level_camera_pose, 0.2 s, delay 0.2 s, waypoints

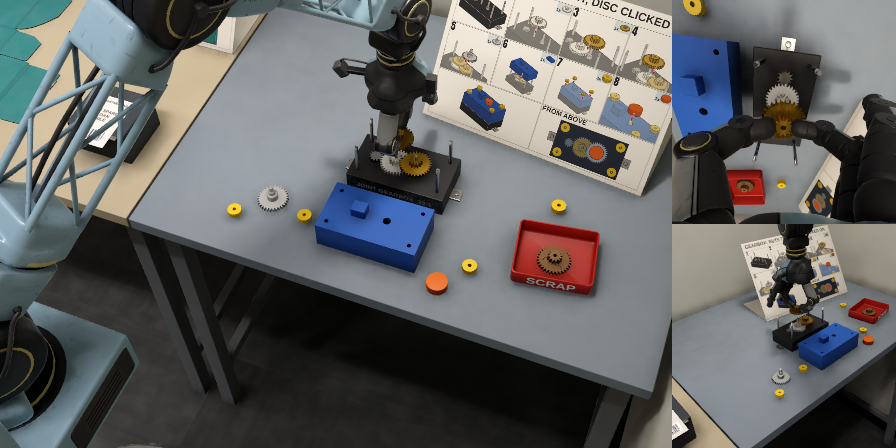R 29 1178 1049, 1 100 0, 33 0 94, 16, tips 0 -21 157, 30 101 174, 0 18 160, -30 102 174. Base. Camera 1291, -5 80 59, 100 6 0
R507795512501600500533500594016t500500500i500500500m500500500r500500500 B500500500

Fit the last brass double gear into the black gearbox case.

R506798512500600500533500594002t500520488m500468478r500507495
